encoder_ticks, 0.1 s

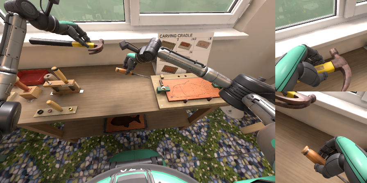R joints 72 36 -66 103 51 -61 64, 562 9 156, -4 41 -91, 99 14 2, 22, tips 15 28 124, 21 65 125, 4 64 126, -13 61 122, -27 61 109. L joints 65 33 -23 80 58 -77 28, 670 202 263, 4 -49 -87, -100 1 -5, 21, tips 15 -30 124, 21 -66 126, 4 -66 126, -13 -65 122, -28 -65 109. Torso joints 222. Base. Head -6 44. Camera 147 -8 499, 60 -8 -79, -10 -99 2
2866,2453,1295,3219,2629,1352,2776,22,15,28,124,21,65,125,4,64,126,-13,61,122,-27,61,109,2786,2421,1782,2960,2712,1177,2362,21,15,-30,124,21,-66,126,4,-66,126,-13,-65,122,-28,-65,109,222,0,0,2048,1979,2548

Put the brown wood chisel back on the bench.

2900,2377,1243,3186,2536,1266,2806,7,17,53,116,21,50,120,5,55,122,-13,59,121,-27,61,109,2783,2424,1784,2965,2713,1183,2358,6,15,-54,114,21,-50,121,5,-60,124,-12,-63,122,-27,-63,109,222,0,0,2048,1979,2548
